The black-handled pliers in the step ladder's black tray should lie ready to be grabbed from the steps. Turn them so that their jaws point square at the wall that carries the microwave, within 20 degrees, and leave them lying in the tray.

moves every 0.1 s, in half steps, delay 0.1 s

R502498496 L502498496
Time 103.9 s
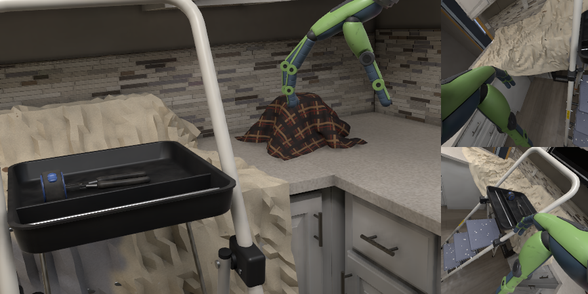C515 R542537440500600500408500539118t515472641i523610644m506610644e621468357 L423540343500600500592500461118t515527641i523390644m506390644e495473250

Ri499500500m500498500
Ri497500500m499475497
Ri495500500m498442479
Ri494500500m500432451
Ri495500500m502454449
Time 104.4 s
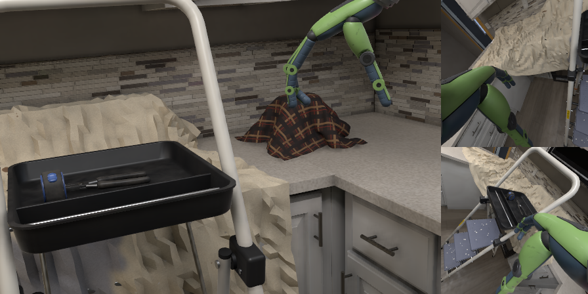C515 R542537440500600500408500539107t515472641i520610644m505579638e621468357 L423540343500600500592500461118t515527641i523390644m506390644e495473250

Rm502482463
hold
Rm500499493
Rt500501500i500499500m500500497
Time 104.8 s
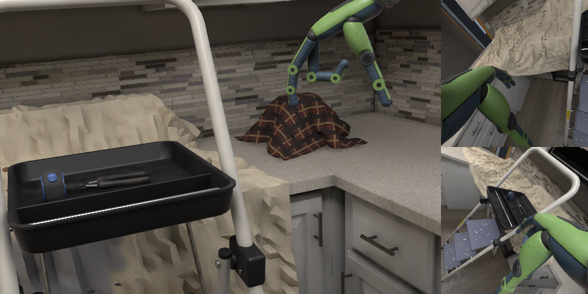C515 R542537440500600500408500539084t515472641i515610644m506533584e621468357 L423540343500600500592500461118t515527641i523390644m506390644e495473250

R489500502500502500500t500506502i500494500
R468504512497506500500t500511502i500488500
R442510524496510498500t500511504i500488500
R417516535493516498500t500512501i500488500
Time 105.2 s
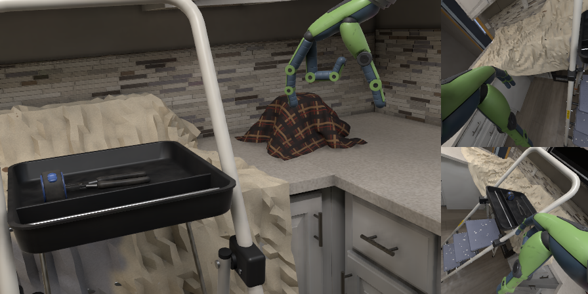C515 R540537441500600499408500540075t515479643i515604644m506533581e619468358 L423540343500600500592500461118t515527641i523390644m506390644e495473250

R396520542493520498500t500509499i500495500
R383524548492522499500t500505498i500495500
R377526551493524501500t500502502i500495500m500500499
R376528552493526501500t500507503i500484499m500500497
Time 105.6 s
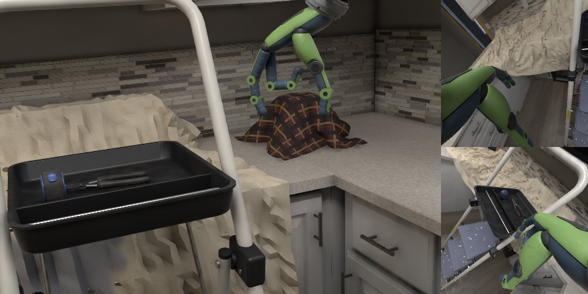C515 R523541448501600494413504550057t515491643i515593644m506533581e604466369 L423540343500600500592500461118t515527641i523390644m506390644e495473250

R376528552496526501500t500498500i500498500m500500499
R376528552496526501500t500501496i500503500m500500501
R379530552495528504500t500499497
R380532554495528504500
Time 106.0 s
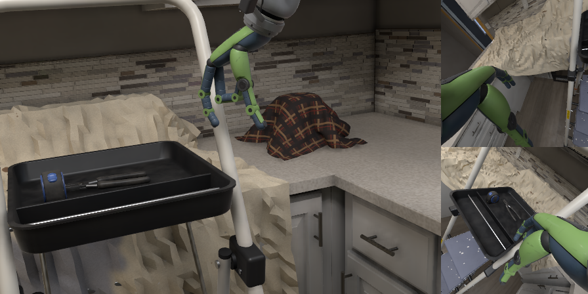C515 R501546458500599489422507563055t515490645i515587644m506533580e585470381 L423540343500600500592500461118t515527641i523390644m506390644e495473250

R381534558495530504500t500504502i500494500m500500499
R384536561497530505500t500501500i500501500m501500500
R385538563497532505500i500502500m500500501
R388540563498534507500m500500501
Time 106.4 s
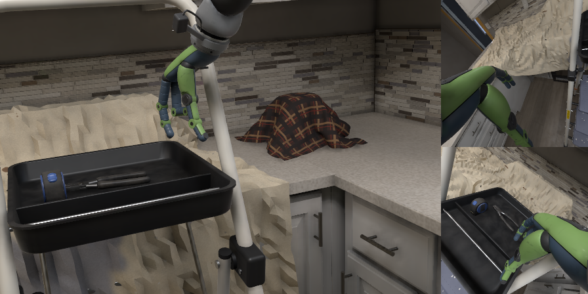C515 R479553468496599486435508575051t515493644i515586644m507533580e564478391 L423540343500600500592500461118t515527641i523390644m506390644e495473250

R389540564499534508500
R392542565502534509500
R399540561502532509500
R411538553504530507500
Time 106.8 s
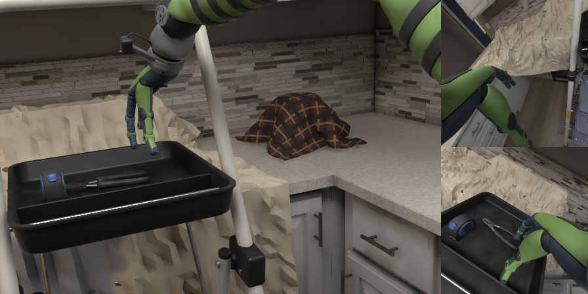C515 R458560480489598485451507587053t515493643i515589644m507533581e544492397 L423540343500600500592500461118t515527641i523390644m506390644e495473250

R428532542504524507500
R447524530505518506500
R466514519504512505500
R481508511503508503500
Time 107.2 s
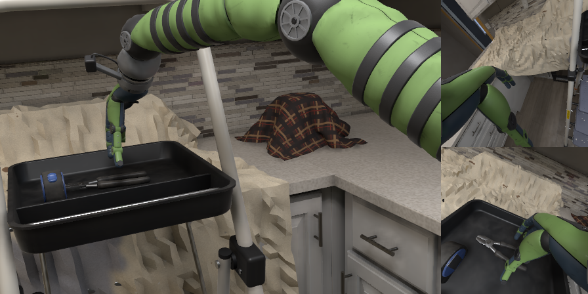C515 R444567489483598489465505594053t515493643i515589644m507533581e529508401 L423540343500600500592500461118t515527641i523390644m506390644e495473250

hold
R497500500
hold
hold
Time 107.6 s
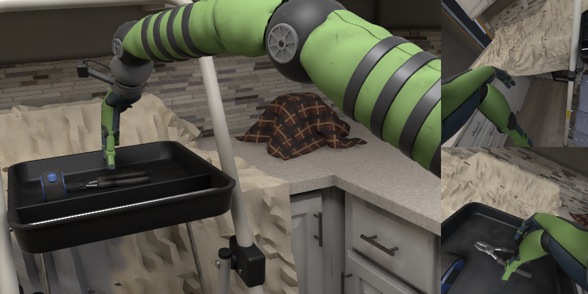C515 R441568491482598490468503595053t515493643i515589644m507533581e526512402 L423540343500600500592500461118t515527641i523390644m506390644e495473250

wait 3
R502494496
R503494495
hold
hold
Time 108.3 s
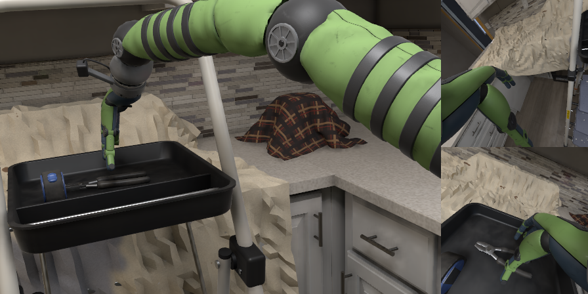C515 R441568491481598491468503595053t515493643i515589644m507533581e526512402 L423540343500600500592500461118t515527641i523390644m506390644e495473250

R502496496
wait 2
R503508497502500499500
R502520499502500496500t500503500i500497500
R502534499t500502501m500500499
R502538499t500506502i500493500m500500497
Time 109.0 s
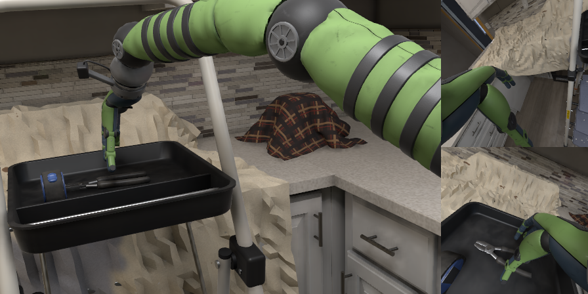C515 R441569491482598491468503595052t515494644i515589644m507533581e526512402 L423540343500600500592500461118t515527641i523390644m506390644e495473250

R503536497t500504501i500496500m500500499
R503528497t500501500i500498500
R502518496t499505501i500495500m500500499
R502512496t499503500i500496500m500500501
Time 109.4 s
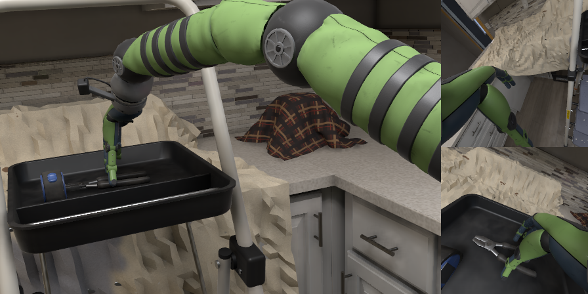C515 R441576491483598491468503595045t516498645i515583644m507534580e525513402 L423540343500600500592500461118t515527641i523390644m506390644e495473250

hold
Rt500503500i500497499m500500498
Rt500501500i500499500m500499501
Rt500502500i500498500
Rt500507501i500493501
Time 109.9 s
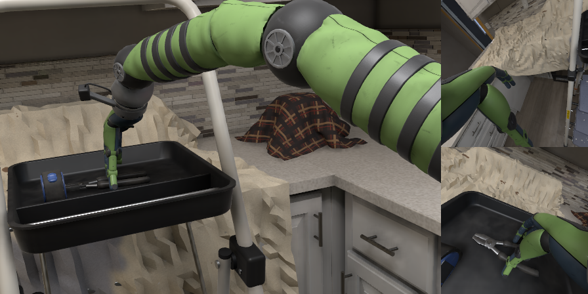C515 R441578491483598491468503595039t515502645i515578643m507534579e525513402 L423540343500600500592500461118t515527641i523390644m506390644e495473250

Rt500512501i500489500
Rt499512501i500490500
Rt499500500i500499499m500499499
Rt499503501i501496498m500499496
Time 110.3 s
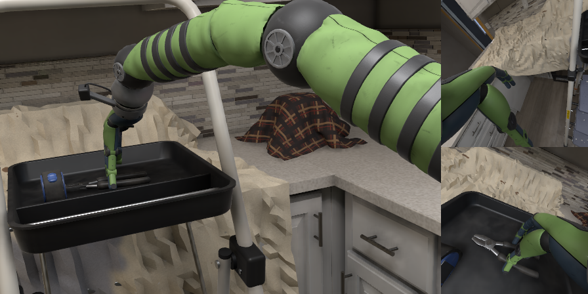C515 R441578491483598491468503595029t516509646i515572644m506534580e525513402 L423540343500600500592500461118t515527641i523390644m506390644e495473250

Rt499508502i501491497m500500496
Rt499510502m500500496
Rt499512501i500489498m501500496
Rm501500496
R502498499m500500496
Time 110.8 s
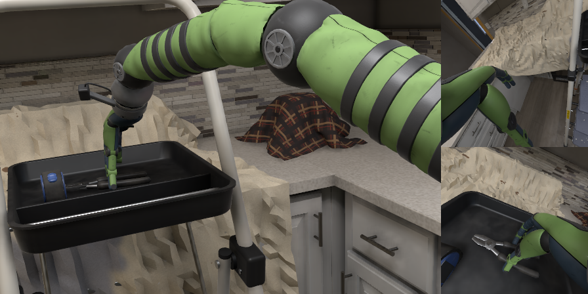C515 R441578491483598491468503595029t516509647i515571643m507535576e525513402 L423540343500600500592500461118t515527641i523390644m506390644e495473250

Rm500500496
hold
Rm500500496
R502498496501502502500
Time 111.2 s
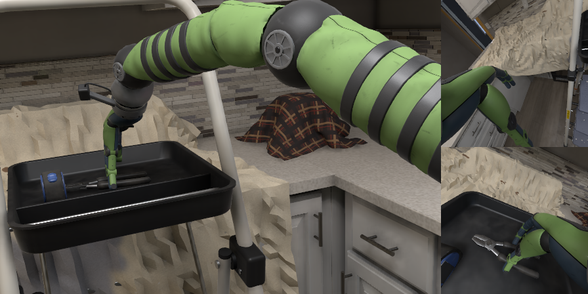C515 R441578491483598491468503595029t516509646i515571643m506535573e525513402 L423540343500600500592500461118t515527641i523390644m506390644e495473250

R502498496500508503500m500500496
R502498496500516503500m501501496
R502498493498526504500
R502498493500536506500
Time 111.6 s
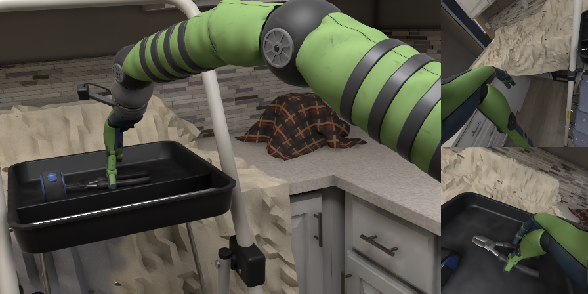C515 R441578491481598492474503597029t515509646i515571643m507536569e525513401 L423540343500600500592500461118t515527641i523390644m506390644e495473250

R502498490500546506500
R502498490500552506500t502511502m500500498
R501498489501556507500
R502498487502556506500
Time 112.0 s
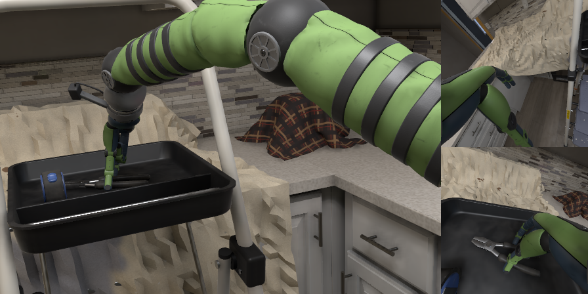C515 R441578490476597497501504600029t515509646i515571643m507536568e520511396 L423540343500600500592500461118t515527641i523390644m506390644e495473250

R503498485504558507500
R503498485504558510500
R504500483505558512500
R505500485506558513500
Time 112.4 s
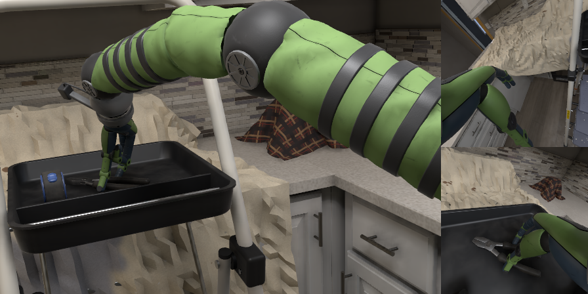C515 R441578489471596508536503593029t516509647i515571643m507536567e514513389 L423540343500600500592500461118t515527641i523390644m506390644e495473250

R506500482509558513500 L502498499
R506500482510556512500
R506500479513556512500
R506502479513556512500
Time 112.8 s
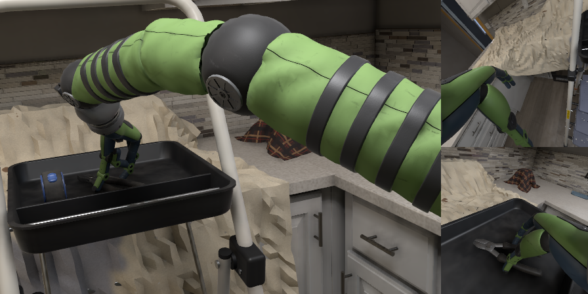C515 R442578487469592523565503576029t516509647i515571643m507536567e508516383 L423540343500600500592500461118t515527641i523390644m506390644e495473250

R504502480513552512500
R503502482513548509500
R503502485512540508500
R504500486510534505500
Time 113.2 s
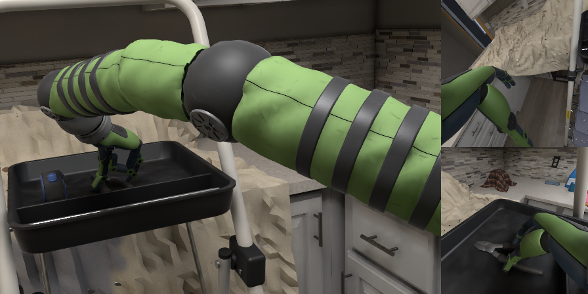C515 R442578485473587540585503552029t516509647i515571643m507536567e503522379 L423540343500600500592500461118t515527641i523390644m506390644e495473250

R504500489505524503500
R503500492504516502500
hold
R503500497t500510501i501490498
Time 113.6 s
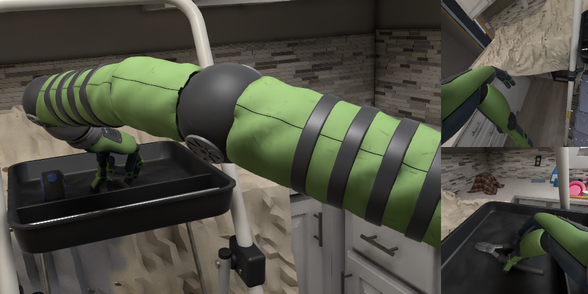C515 R443578484477585547592503539029t516509647i515571643m507536567e501528380 L423540343500600500592500461118t515527641i523390644m506390644e495473250

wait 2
Rt500505500i500495499
Rt500501500i499500500
Rt500499500i500501500
Rt500499501i500502500
Rt500498500i500502500
Rt500498500i500503500
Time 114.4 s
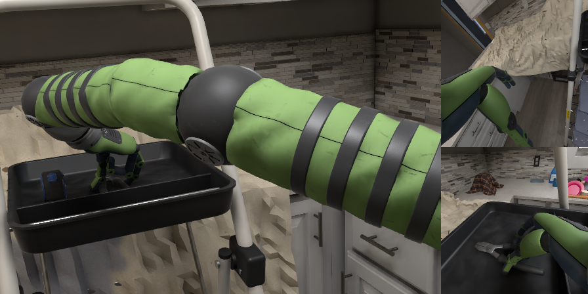C515 R443578484477585547592503539032t517507647i515573644m507536567e501528380 L423540343500600500592500461118t515527641i523390644m506390644e495473250

Rt500496499i500504500
Rt500497500i500505500
Rt499500500
Rt500502500i500503500
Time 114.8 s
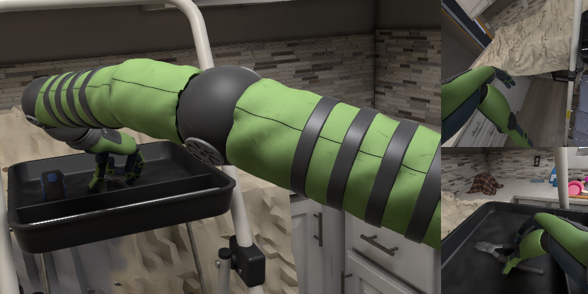C515 R443578484477585547592503539037t516504646i515576643m507536566e501529380 L423540343500600500592500461118t515527641i523390644m506390644e495473250

R503492497t500495499i500510500m500498506
R503480497t499489498i499516500m500497509
R505458496i499514500m500498509
R506434492t499494498i500504500m500500508
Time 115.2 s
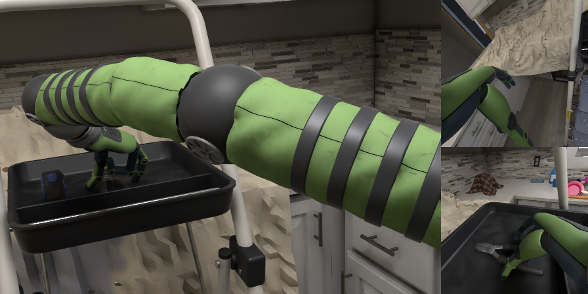C515 R443577484477585547592503539049t516497645i515589643m507533574e501528380 L423540343500600500592500461118t515527641i523390644m506390644e495473250

R513412484i500497500
R516396473t500499499m500500504
R519394467
R519400467
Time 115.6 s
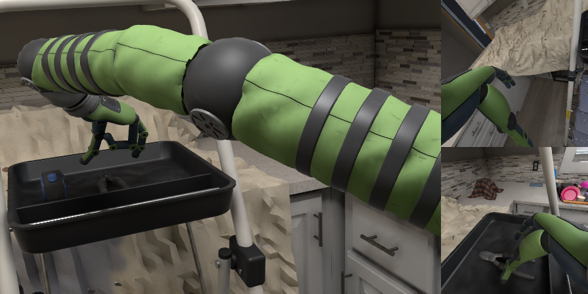C515 R444562481477585547592503539052t515494644i515589643m507534580e503522379 L423540343500600500592500461118t515527641i523390644m506390644e495473250

R518418471
R513440478
R508462485
hold
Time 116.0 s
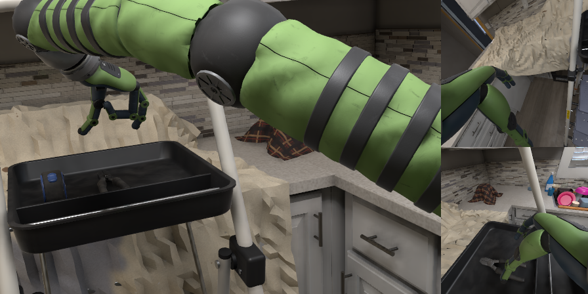C515 R447548477477585547592503539052t515494644i515589643m507534581e506513375 L423540343500600500592500461118t515527641i523390644m506390644e495473250

hold
hold
hold
hold
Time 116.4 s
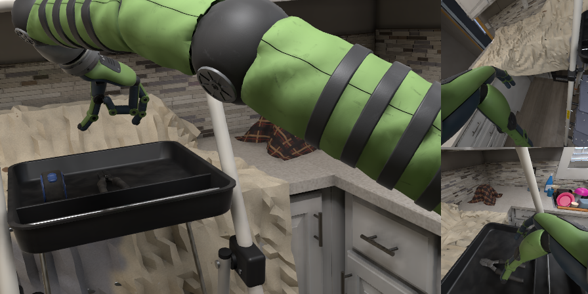C515 R447547477477585547592503539052t515494644i515589643m507534581e506512375 L423540343500600500592500461118t515527641i523390644m506390644e495473250

hold
hold
hold
hold
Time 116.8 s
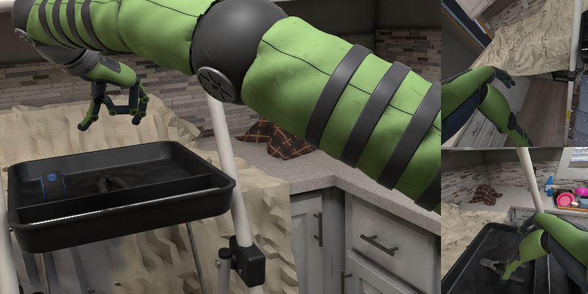C515 R447547477477585547592503539052t515494644i515589643m507534581e506512375 L423540343500600500592500461118t515527641i523390644m506390644e495473250

hold
hold
hold
hold
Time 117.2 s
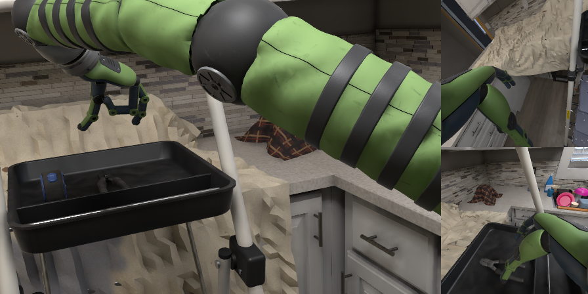C515 R447547477477585547592503539052t515494644i515589643m507534581e506512375 L423540343500600500592500461118t515527641i523390644m506390644e495473250

done
